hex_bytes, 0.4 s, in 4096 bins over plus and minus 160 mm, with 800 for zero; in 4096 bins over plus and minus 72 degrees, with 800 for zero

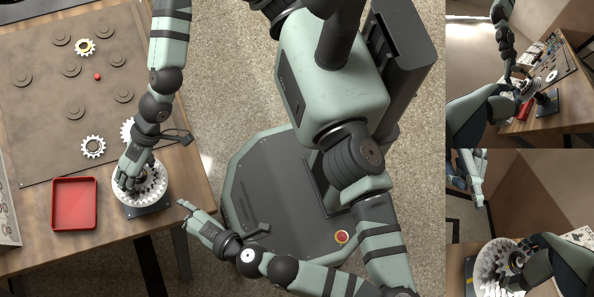R -163 1473 517, 4 100 -4, -60 -1 -80, 62, tips 12 4 104, 18 78 105, 3 78 105, -10 75 102. L -45 1472 413, -38 88 29, 70 48 -53, 0, tips 27 -65 79, 24 -92 102, 4 -34 54, -8 -32 49. Base. Camera 2453, 1 93 37, 100 -1 0

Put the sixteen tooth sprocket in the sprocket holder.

8068017DA7FC89A80383180582F7FF7F57E880B7FF7E4801800800800800800800800800800FFF800800800800800800800800800800800800800800800
